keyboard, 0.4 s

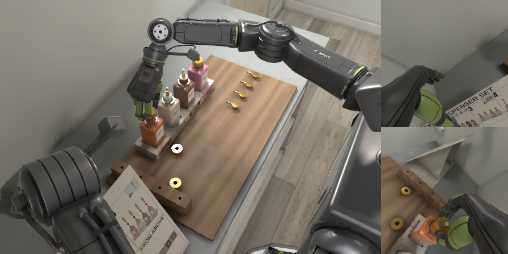R -116 743 655, -4 100 0, -41 -1 -91, 28, tips 15 26 124, 24 68 125, 6 70 125, -10 43 56, -22 42 51. L -216 509 243, 0 100 0, 86 0 -51, 96, tips 15 12 123, 21 -106 124, 4 -106 125, -13 -107 122, -28 -104 102. Base. Camera 920, -1 78 63, 100 1 0

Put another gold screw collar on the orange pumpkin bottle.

R> f7 x16
